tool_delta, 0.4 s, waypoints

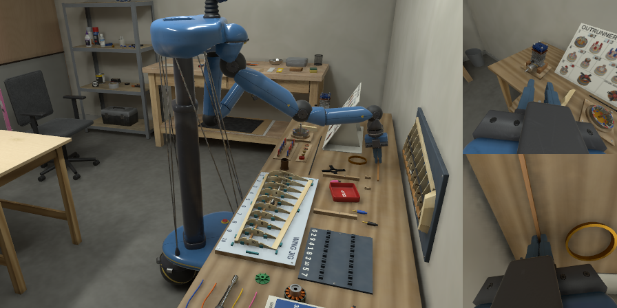R 661 725 1581, 20 98 -7, -92 21 34, 6. L 275 546 2222, 92 34 18, 19 0 -98, 24. Base. Camera 752, -1 40 92, 100 2 0

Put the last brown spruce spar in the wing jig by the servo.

R499493435500500500494 L500500500 B500500500
